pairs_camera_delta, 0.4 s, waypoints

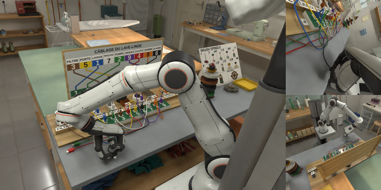R -123 266 910, 22 95 21, 74 -30 60, 2, tips 24 49 154, 26 81 157, 9 64 89, -14 61 80, -31 59 73. Base. Camera 727, 6 -86 -51

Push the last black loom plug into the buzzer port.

position x=+24 y=+1 z=+9 rotation rx=+3.4 ry=-24.3 rz=-15.9 grip=-2 thumb thumb_x=+0 thumb_y=+6 thumb_z=-3 index index_x=+1 index_y=-6 index_z=-3 middle middle_x=+0 middle_y=+0 middle_z=+0 ring ring_x=+0 ring_y=+0 ring_z=+0 little little_x=+1 little_y=+0 little_z=+1 | base forward=+0 left=+0 turn_left=+0.0
